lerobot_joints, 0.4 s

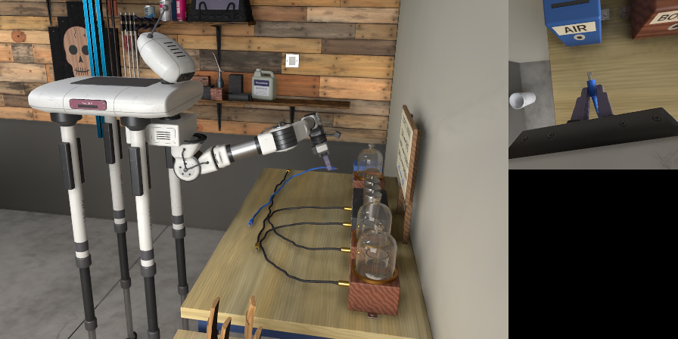R joints -4 108 -97 81 -93 80 78, 734 431 65, 37 7 -93, 15 -99 -1, 14. Torso joints 544. Base. Camera 822 -1597 728, -20 93 -32, 98 21 1
{"j1.pos": -4.4, "j2.pos": 108.1, "j3.pos": -96.8, "j4.pos": 81.1, "j5.pos": -92.5, "j6.pos": 80.5, "j7.pos": 77.7, "grip.pos": 13, "t1.pos": 544.1, "forward.pos": 0.0, "left.pos": 0.0, "turn_left.pos": 0.0}

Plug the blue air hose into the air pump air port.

{"j1.pos": -12.0, "j2.pos": 104.8, "j3.pos": -100.3, "j4.pos": 65.3, "j5.pos": -94.1, "j6.pos": 81.0, "j7.pos": 77.8, "grip.pos": 0, "t1.pos": 544.1, "forward.pos": -0.1, "left.pos": 0.0, "turn_left.pos": 0.0}
